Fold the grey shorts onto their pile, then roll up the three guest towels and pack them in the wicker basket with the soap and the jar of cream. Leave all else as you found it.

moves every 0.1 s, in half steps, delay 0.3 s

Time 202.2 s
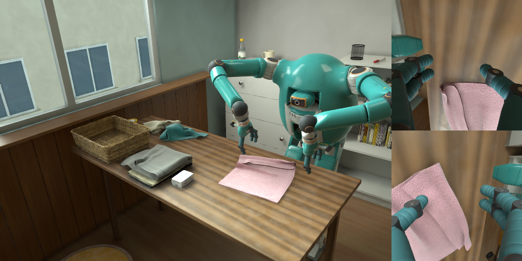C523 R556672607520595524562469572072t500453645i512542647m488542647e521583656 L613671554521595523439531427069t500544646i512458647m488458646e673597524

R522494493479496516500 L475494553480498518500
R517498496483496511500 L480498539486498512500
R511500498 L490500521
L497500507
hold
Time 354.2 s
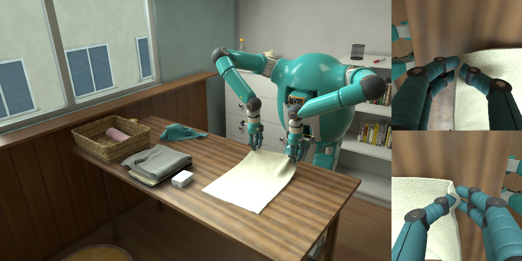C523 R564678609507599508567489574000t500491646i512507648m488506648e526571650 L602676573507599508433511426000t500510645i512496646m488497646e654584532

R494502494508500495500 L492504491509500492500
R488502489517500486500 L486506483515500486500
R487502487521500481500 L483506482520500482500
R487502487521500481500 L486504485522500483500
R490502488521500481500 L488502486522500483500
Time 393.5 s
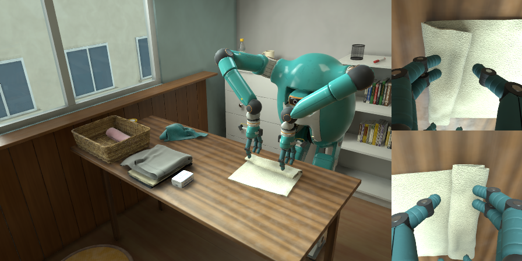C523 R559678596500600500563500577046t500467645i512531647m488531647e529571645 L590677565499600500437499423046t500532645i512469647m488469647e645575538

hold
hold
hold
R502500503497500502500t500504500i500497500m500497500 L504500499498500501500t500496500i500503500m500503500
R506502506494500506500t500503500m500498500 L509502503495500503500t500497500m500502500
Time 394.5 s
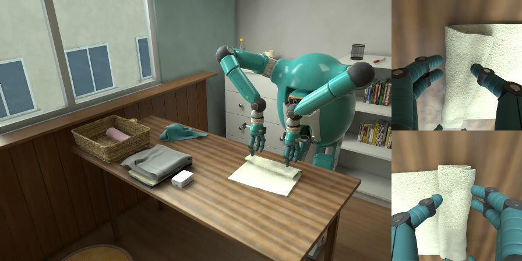C523 R563679601494600494563508577040t500471645i512528646m488528646e531568644 L596679571495600494437492423039t500528645i512472647m488472646e645572539

R503532501t500497501m500502501e502524484 L501532502
R499530498498500501500e500524488 L499530498498502501500
R501530502i500501500 L503530501
R500514500 L500514500
hold
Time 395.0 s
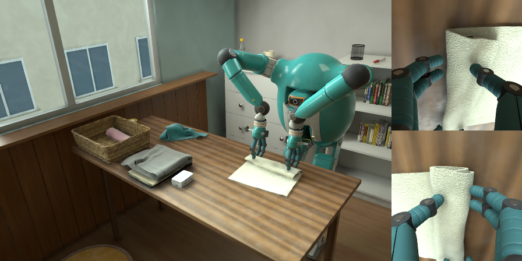C523 R564687602489599487562517576038t500472645i512527647m488527647e532572640 L597686571490599487437484424039t500528645i512473647m488472647e641577539

Lt500501500
hold
Rt500503501i500495500m500495500 Lt500496500i500504500m500504500
R500504500t500504501 L499502498501498502500i500505500m500505500
R499506498498500501500t500505500i500495500m500494500 L499502498499498503500i500505500m500505500
R499504498497500502500t500506500i500494500m500494500 L499504498497498502500t500495500i500505500m500505500
R497504499t500506500 L499504498497500502500i500505500m500505500
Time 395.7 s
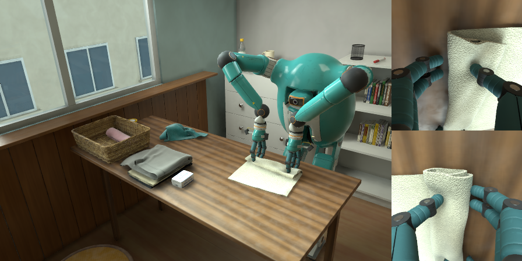C523 R564688602489599487562517576036t500472646i512525647m488525647e532574639 L597688571489599487437483424036t500527645i512474647m488474647e641578539

R497504499497500502500t500501500i500494500m500494500 Lt500495500i500505500m500505500
R499504498497500502500i500494499m500494499 L499502498498500501500t500495500i500505500m500505500
R499504498497500502500t500500499i500494499m500494499 L499502498497500502500t500495500i500505500m500505500
R496504498497500502500i500494500m500494500 L499502498495500503500t500501500i500505500m500505500
R496504498496500505500i500495500m500495500 L499504498495500503500t500501500i500506500m500505500
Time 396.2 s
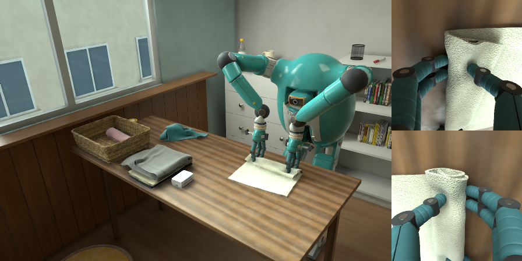C523 R564689602487598484562521576026t500475646i512519647m488519647e532574639 L597688570487598485438480424025t500523646i512481647m488481647e641579539

R496502498496500505500i500495500m500495500 L499504498495500503500i500506500m500506500
R498502497493500504500i500494500m500494500 L498502497495500503500i500506500m500506500
R498502497493500504500i500494500m500494500 L498502497494500506500i500507499m500506499e495502503
R496502498494500506500i500494499m500494499 L499504496493500507500i500507499m500507499
R497502499493500507500t500501500i500493499m500493499 L501502497492500505500i500507499m500507499
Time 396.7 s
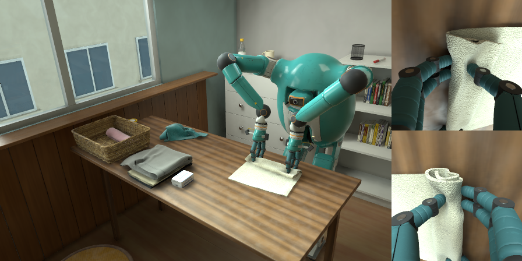C523 R563689601484597480561526575020t500475645i512513647m488513647e531576639 L596688570483597480439474425021t500524646i512487647m488486647e640580539

Ri500493499m500493499 Li500506500
Rt500501500 Li500506500m500506500
Ri500493499m500494499 Li500506499m500506499
R499502498t500504499i500497499m500498499 Lm500506499
Rt500509498i500494497m500495498 Lt500495498m500503498
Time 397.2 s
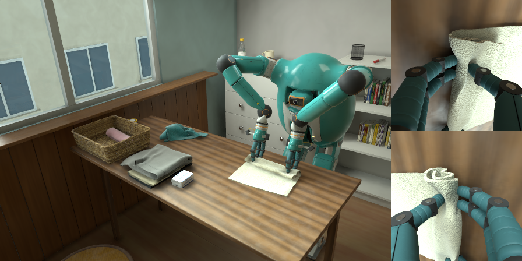C523 R563689601479595475560533573016t500473646i512507648m488506647e531578639 L596688570479595475440468427014t500525646i512494647m488493647e639580540

Rt500513496i500491495m500492496 Lt500490497i500506497m500505497
Rt500514496i500490495m500491496 Lt500486496i500509496m500507497
Lt500486496m500508497
Lt500488496i500508496m500507497
Lt500488496i500508496
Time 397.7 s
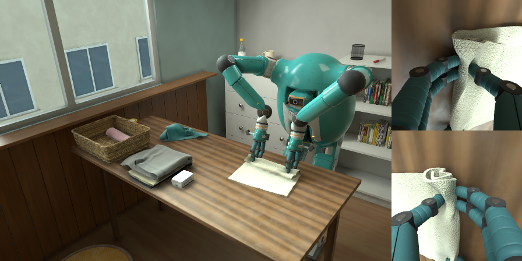C523 R563689601479595475560533573012t500475645i512505647m488503646e531578639 L596688570479595475440468427009t500523646i512498647m488497646e639580540

hold
R500500500
R500490500 L500492500
R501480502 L503482501
R509482513505500497500 L512482514505500497500
R516492525511500491500 L520490527511500491500
R520496530514500488500 L525496534514500488500e499488503
R521496532514500488500 L525496534514500488500e499488503
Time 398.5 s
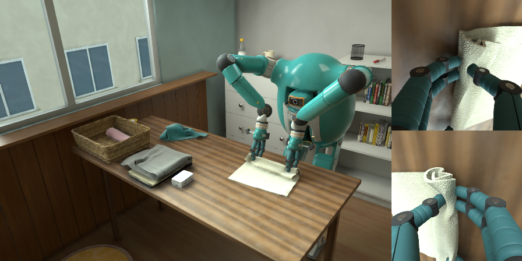C523 R563686601480595475560532573010t500476645i512505647m488502646e531575640 L596686570479595475440468426007t500522646i512498646m488498645e640578540

R523496531514500488500 L526496536514500488500e499492503
R523496531515500490500 L525496534514500488500e501494502
R521498532515500490500 L526498536514500488500e500496500
R519496528516500487500 L523496531514500488500
R506490513521500484500e493492514 L510488512521500484500
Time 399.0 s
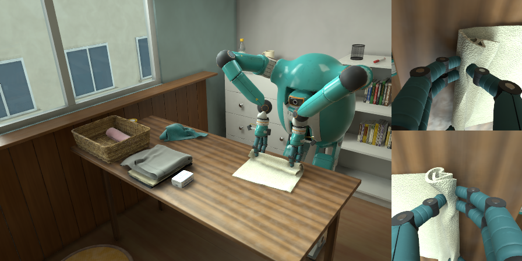C523 R569685609490599487562517576010t500476645i512505647m488502646e531571641 L603684579489599487438483424007t500522645i512498646m488498646e640576540

R492484496526500481500e485500522 L496480493525500479500
R488482486531500477500e482512519 L487480484528498477500
R486482485532500476500e479522516 L486480483531498477500
R488484486530500476500e482530509 L486484483529500479500
R488486486526500478500m500492496 L485486481527500480500
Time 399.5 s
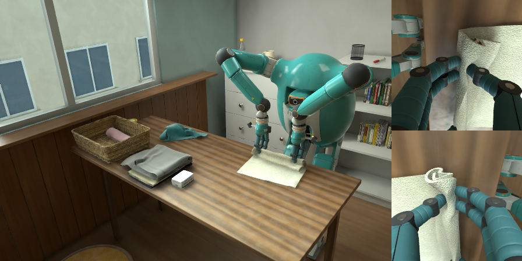C523 R571682613504600505563493577010t500477645i512505647m488503646e529571645 L607681583505600505437507423007t500521645i512498647m488497646e644574539

R488490486526500481500 L486490483526500478500
R487490484526500481500 L488490482525500479500
R487490484527500480500 L489490483526500481500
R486492485527500480500 L486490483526500481500
R482498480527500480500e515546468 L482498476526500478500
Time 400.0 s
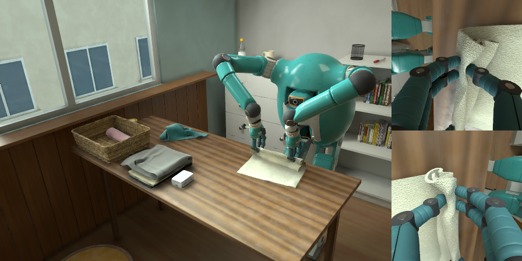C523 R569678609524592530558461571009t500477645i512505647m488503646e526580644 L603677579525592530442539428006t500521645i512497647m488497646e646583536

R478504474527500480500e522552461 L479504471526500478500
R477506472527500480500e529562457 L477508469526500478500
R478508474526500481500e533566459 L477508469524500482500
R481512474i500491496e530548469 L480514473512500490500
R484522479502500499500e518530481 L482524476502500499500
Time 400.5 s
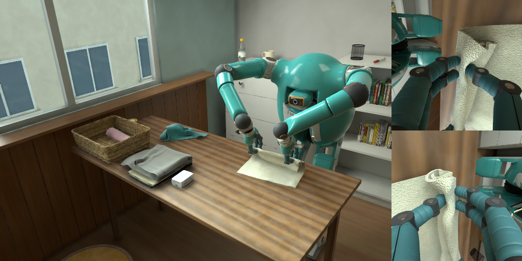C523 R564677604542575551548434558009t500478645i512504647m488503646e530595636 L599675574542575551453566441006t500520645i512497647m488497646e639597538

R482522480495500503500e514518488 L483526478495500503500
R483524482496500505500 L484526479493500504500
R490514488496500505500 L490516485
hold
hold
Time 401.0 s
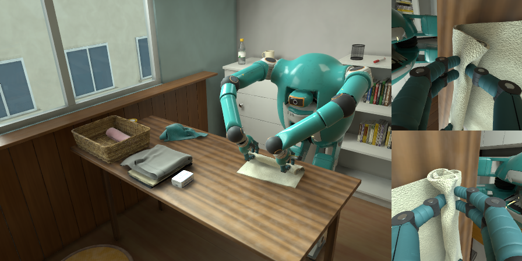C523 R559681598546569556544428554008t500478645i512504647m488503646e536603630 L593680568545570556456572446006t500520645i512497647m488497646e633605542

R500500500500500500500 L500500500
hold
hold
R499500498488500510500 L499500498487502509500
R496500498474500519500t500505498i500500498m500501498 L499500498474502519500t500496499i500500498m500499499
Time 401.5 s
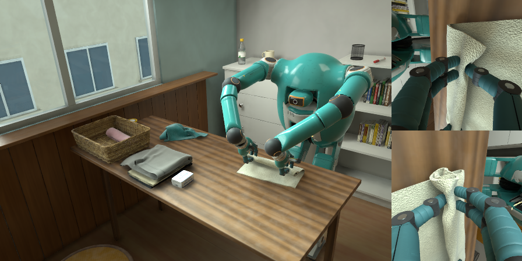C523 R559682597545571555545429555008t500478645i512504646m488503646e536604630 L593682566545571555455571445006t500520645i512497647m488497646e632605543

R495496496469500523500t500497500i500516500m500517500 L498498497470500524500t500505500i500484500m500484501
R497502495469500523500t500491501i500525501m500525501e479442526 L498502497472500523500t500511501i500476500m500475501
R496502493470500524500t500490501i500525501m500526501 L497502495472500523500t500512501i500474500m500474500
R496502493470500524500i500516500m500517500 L498502497470500524500i500483500m500484500
R497504495471500521500t500497500m500507500 L498502497472500523500t500503500i500492500
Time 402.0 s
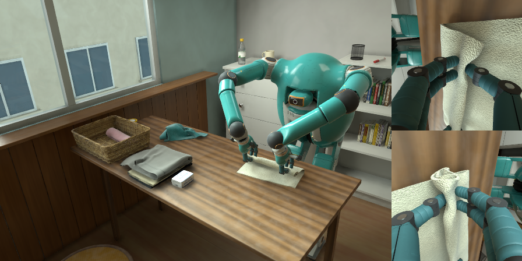C523 R558683596534584541553446565018t500476645i512512646m488511646e531593636 L592682565534585541446553435016t500522645i512490647m488489647e638595539

R496504498473500520500i500502500 L499502498473500520500m500498500
R498502497476500518500e501460509 L499502498476500518500
R499502498479500516500 L497500499479500516500e502464506
R499498498483500514500 L496498498483500514500
R498492497484500513500 L496492498484500513500
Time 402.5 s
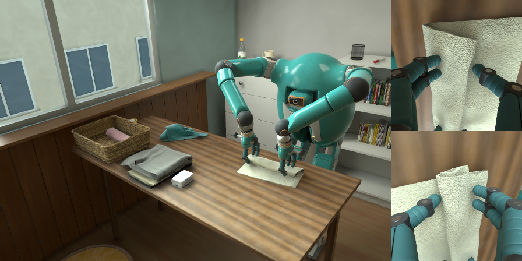C523 R556684595515597518562477575047t500468646i512532647m488531647e529581640 L591683564515597517438523425046t500532646i512469647m488469647e642584537

R498492497488500510500 L499494498488500510500
R498490497491500508500 L498490497491500508500
R499490498492500505500 L498490497494500506500
R500490500493500504500 L500488500495500503500
R504480507 L505480504497500502500
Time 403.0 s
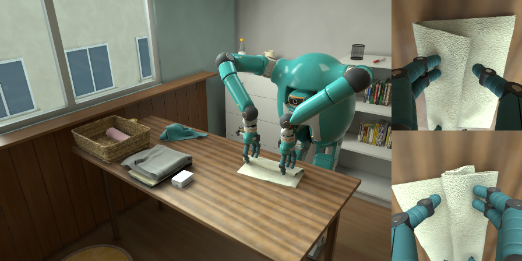C523 R555683593503600504563496577046t500468646i512531647m488531647e530574641 L590682563503600503436504423046t500532646i512469647m488469647e643577539

R507472510 L509472511
R513478516 L514478517
R516492521 L517492522e501484504
R519500526e506486501 L520500527e497484507
R520500527 L523500531
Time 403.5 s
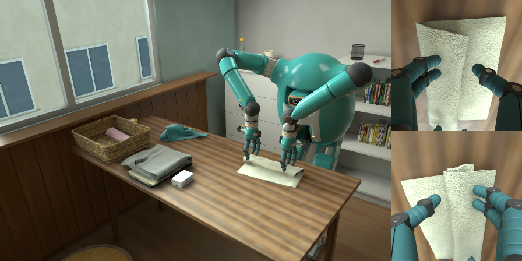C523 R556678595500600500563500577046t500468646i512531647m488531647e530569644 L591677564500600500436500423046t500532646i512469647m488469647e645572539

R515498516 L515496519
hold
hold
hold
R505500504497500502500t500501500i500499500m500499500 L503502505497500502500t500499500i500501500m500501500
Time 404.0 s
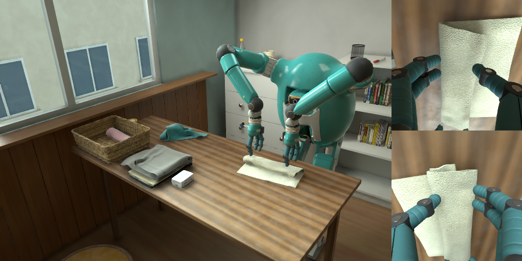C523 R561677600500600500563500577046t500468646i512531647m488531647e531566644 L596677570500600500436500423046t500532646i512469647m488469647e644569540

R510502508493500504500t500504499i500496499m500496499 L507504510495500503500t500496499i500504499m500504499
R513508513491500508500t500501500i500499500m500499500 L509510513492500505500t500499500i500501500m500501500
R517514515489500509500t500501500i500499500e506498491 L512514514488500508500m500501500
R514520515488500510500e502514489 L510520512488500510500
R511524510487500509500e496520491 L507524510488500510500e479506509
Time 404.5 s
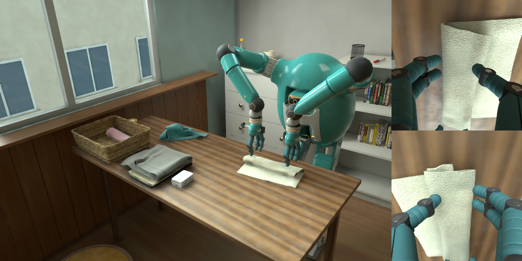C523 R562678601498600497563504577043t500470645i512530647m488529647e533565643 L596677571498600497437497423042t500530645i512471646m488471646e643568541

R507528503 L503528505493500507500e480516506
R503532501497500502500 L501532502497500502500e484522501
R500532500 L500532500e486524500
R500526500 L500526500e490520499
R500516500 L500516500e494514499
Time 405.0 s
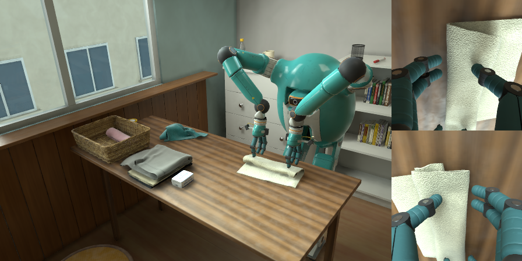C523 R565684604491599488563515576043t500470645i512530647m488530647e532570640 L598684573490599488437485424043t500531645i512471647m488471647e638571543

hold
hold
hold
hold
R500506500500500500500t500505500i500495500m500494500 L502508499500500500500t500496501i500505500m500505500
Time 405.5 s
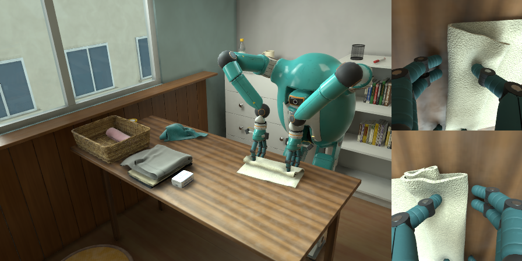C523 R565688603490599487563516576043t500469645i512530647m488529647e532573639 L598687573490599487438484424043t500531645i512471647m488471647e637574543

R500508500 L501510497
R500508500498500501500i500495500 L501510497500500500500t500496500i500505500m500505500
R499508498t500499500i500495500m500495500 L501510497500500500500t500495500i500505500m500505500
R499508498498500501500i500495500m500495500 L502510499500500500500t500495500i500505500m500505500
R499506498498500501500i500495500m500495500 L502508499500500500500t500501500i500505500m500505500
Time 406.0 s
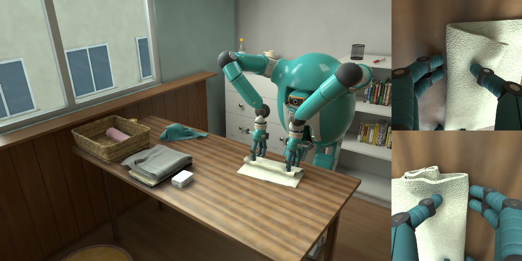C523 R565688603488598486563518576037t500471645i512525647m488524647e532574639 L597688573488598486438481424035t500528645i512475647m488475647e637574543

R496506498498500501500i500495500m500495500 L502510499500500500500i500505500m500505500
R495506496498500501500i500495500m500495500 L501510497500500500500i500505500m500505500
R497506495497500502500i500495500m500495500 L499508496498500501500i500505500m500505500
R498504497497500502500i500495500m500495500 L499508496497500502500t500502501i500505500m500505500
R496504498497500502500i500495500m500495500 L499508496497500502500i500505500m500505500
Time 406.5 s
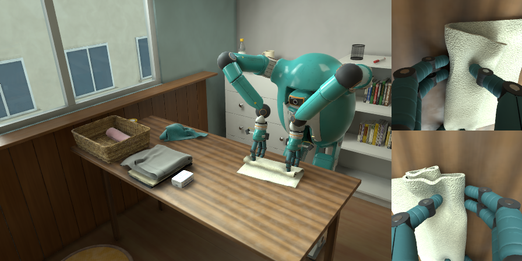C523 R564689603487598483562521575030t500471645i512518646m488517647e532574639 L597688572486598483438478424028t500527644i512482647m488482647e637575543

R495504496496500505500i500495500m500495500 L499506496497500502500i500505500m500505500
R497504495496500505500i500495500m500495500 L498506494497500502500i500506500m500505500
R498504497495500503500i500495500m500495500 L498506494495500503500i500506500m500505500
R496504498493500504500i500495500m500494500 L499506496493500504500i500506500m500506500
R496504498493500507500i500495500m500494500 L498506497493500504500i500507500m500506500e491506504
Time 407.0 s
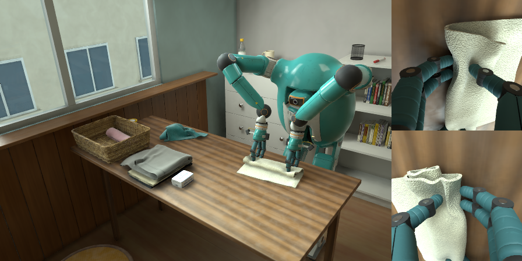C523 R564689602483596479561527574023t500470645i512511647m488511647e532576639 L597688572482596479439473425021t500527644i512488647m488488647e637576542

Ri500494500m500494500 Li500507499m500506499
Ri500494499m500493499 Li500507499m500507499
Ri500494499 L501504497499500498500i500503499m500502499
Rt500505500i500497499m500496498 Lt500494499i500505497m500504498
Rt500509498i500495497m500494496 Lt500489498i500508496m500506497
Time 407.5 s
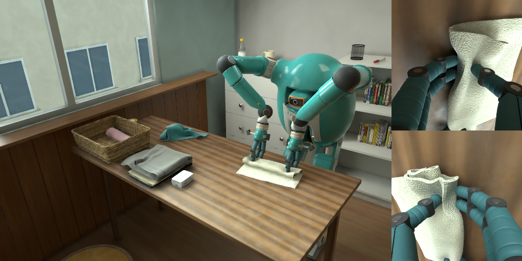C523 R564689602479594475560533573018t500469645i512504647m488504647e531578638 L596688571479595475440467427017t500530645i512496647m488495647e635577543

Rt500513497i500493496m500492496 Lt500487497i500509496m500508497
Lm500506497
Li500507497m500505498
Rm500494498 Lt500490497
Rt500508498i500496499
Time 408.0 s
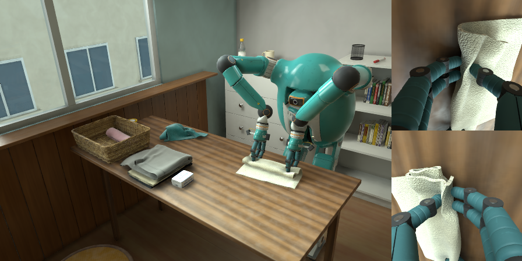C523 R563689602479594475560533573007t500474644i512499644m488498645e531578638 L596688571479594474440467427010t500527645i512500645m488501645e635577543

R498500501 L502504499
R498490501t500509498i500495498m500494497 L502492499
R501482502502500499500 L503482501503500498500
R510484512506500494500 L510484512507500496500
R519490526511500491500t500508498i500495498 L519490526512500492500
R523494531515500490500 L524494532514500488500t500491498e502486503
R523498531515498490500 L525494531514500488500m500504498e498486508
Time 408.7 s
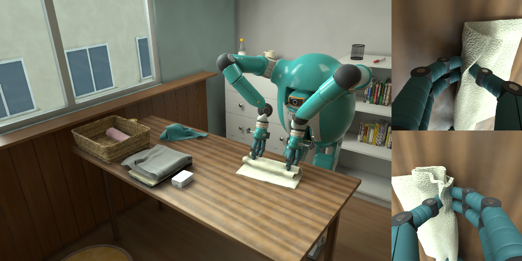C523 R564686603481595476561531573004t500477644i512497644m488498645e531575639 L597686572480595476440469426008t500526645i512500645m488501644e636575543

R524498532514498488500t500508498 L525496531514500488500t500491498i500507497
R524498532514500488500i500495498 L525496531516500487500m500505498
R523496531514500488500 L524496532516500487500
R520496527516500487500 L523496528516500487500t500491498
R508490512522500486500e497490509 L512490511520498482500
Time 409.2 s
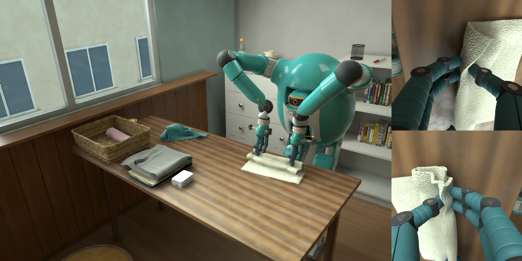C523 R571685611491599488562515577003t500477644i512497645m488498646e532572640 L604684581491599489437486424007t500525645i512500646m488501645e637572544

R493480493528500481500e485494522 L495480492525498479500i500508496
R487474484531500477500 L486478483529500479500t500491497i500509496m500507497
R489474483530500476500 L486480483529500479500
R491480482530500476500 L491484482529500479500
R488484482526500478500 L490486481527500480500
